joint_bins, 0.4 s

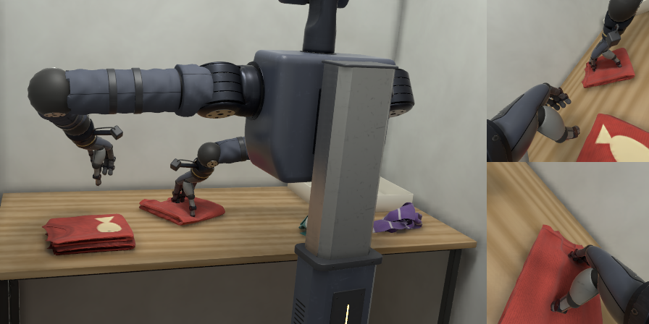R joints 61 0 -95 72 25 -66 78, 548 117 19, 2 0 -100, 98 18 2, 96, tips 16 -8 123, 21 106 124, 4 107 125, -12 107 121, -28 103 103. L joints 62 88 -84 107 109 -26 -35, 482 379 153, 14 -10 -98, -80 58 -18, 49, tips 15 -15 125, 21 -79 126, 4 -79 126, -13 -80 122, -28 -82 109. Torso joints 731. Base. Camera -1074 692 610, 88 -41 -24, -41 -91 7

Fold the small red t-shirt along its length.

133 140 120 145 135 146 109 255 128 128 128 128 128 128 128 128 128 128 128 128 128 128 128 128 128 128 128 128 127 128 132 128 128 128 128 128 128 128 128 128 128 128 128 128 128 128 127 128 128 128
